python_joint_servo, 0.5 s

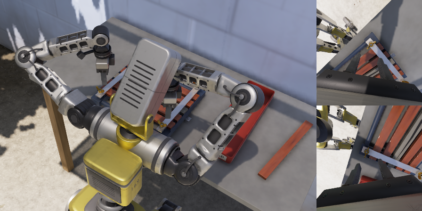R joints 145 19 -102 116 -40 78 -38, 257 -18 968, 1 -1 -100, 83 55 0, 50. L joints -15 108 51 128 126 -105 -4, 270 291 968, 1 0 -100, 84 55 0, 50. Torso joints 238. Base. Camera -589 -440 1992, 60 33 -73, 52 -85 4
right.servo_j([2.524, 0.328, -1.784, 2.026, -0.696, 1.355, -0.664])
right.gripper.move(0.050)
left.servo_j([-0.261, 1.880, 0.891, 2.226, 2.200, -1.828, -0.070])
left.gripper.move(0.050)
torso.move(0.238)
base.move(0.000, 0.000, 0.000)

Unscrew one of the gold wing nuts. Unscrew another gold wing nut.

right.servo_j([2.601, 0.257, -1.844, 2.122, -0.645, 1.190, -0.321])
left.servo_j([-0.251, 1.693, 0.886, 2.331, 2.118, -1.918, -0.371])
